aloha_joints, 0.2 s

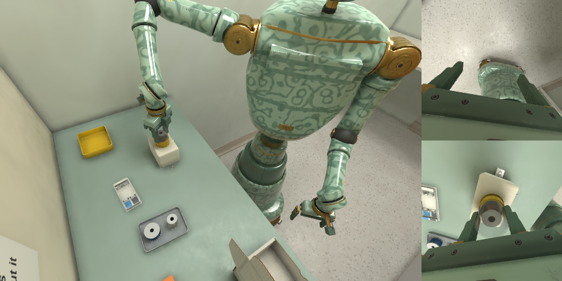R joints 3 106 -35 121 101 -58 -35, 285 -471 951, 1 0 -100, -98 21 -1, 49. L joints 8 2 -14 85 36 -107 48, 373 175 717, 0 0 -100, 0 -100 0, 110. Torso joints 395. Base. Camera 784 -182 1554, -65 -12 -75, -23 97 5
[0.135, 0.031, -0.250, 1.489, 0.635, -1.862, 0.838, 1.00, 0.050, 1.856, -0.617, 2.108, 1.765, -1.016, -0.608, 0.45, 0.395, 0.000, 0.000, 0.000]

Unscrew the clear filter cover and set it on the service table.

[0.134, 0.031, -0.250, 1.489, 0.635, -1.861, 0.838, 1.00, 0.087, 1.847, -0.640, 2.104, 1.788, -1.039, -1.083, 0.36, 0.395, 0.000, 0.000, 0.000]
